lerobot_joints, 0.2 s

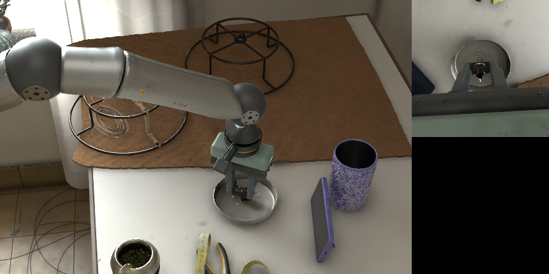R joints 14 57 20 64 -19 63 -54, 704 -40 69, -1 0 -100, -88 48 1, 31. Torso joints 447. Camera 542 -939 1090, 7 72 -69, 99 -11 -1
{"j1.pos": 13.6, "j2.pos": 56.6, "j3.pos": 20.1, "j4.pos": 63.9, "j5.pos": -18.9, "j6.pos": 62.9, "j7.pos": -54.4, "grip.pos": 28, "t1.pos": 447.1}

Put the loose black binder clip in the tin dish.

{"j1.pos": 13.5, "j2.pos": 57.3, "j3.pos": 19.9, "j4.pos": 63.2, "j5.pos": -19.1, "j6.pos": 62.6, "j7.pos": -54.4, "grip.pos": 19, "t1.pos": 447.1}
